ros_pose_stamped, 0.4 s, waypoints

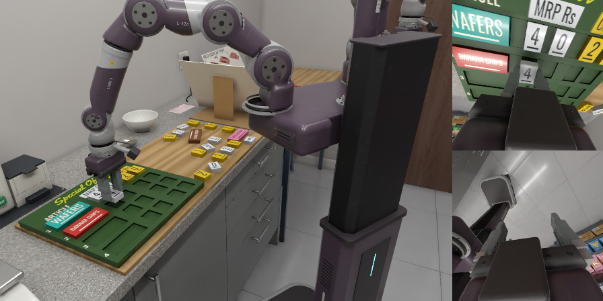R 96 -430 1223, 0 0 -100, 0 -100 0, 94. L 237 577 977, 0 -1 -100, 52 -85 1, 33. Base. Camera -610 730 1493, 76 -47 -44, -53 -85 -2
right_pose: {position: {x: 0.0957, y: -0.4304, z: 1.2232}, orientation: {x: 1.000, y: -0.002, z: 0.002, w: 0.000}}
right_gripper: {position: 0.0940}
left_pose: {position: {x: 0.2373, y: 0.5769, z: 0.9775}, orientation: {x: 0.963, y: 0.269, z: 0.001, w: 0.003}}
left_gripper: {position: 0.0328}
base: {forward: 0.0000, left: 0.0000, turn_left: 0.000}

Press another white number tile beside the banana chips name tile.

right_pose: {position: {x: 0.0956, y: -0.4301, z: 1.2233}, orientation: {x: 1.000, y: -0.002, z: 0.002, w: 0.000}}
left_pose: {position: {x: 0.2371, y: 0.5757, z: 0.9635}, orientation: {x: 0.963, y: 0.269, z: 0.001, w: 0.004}}
left_gripper: {position: 0.0010}
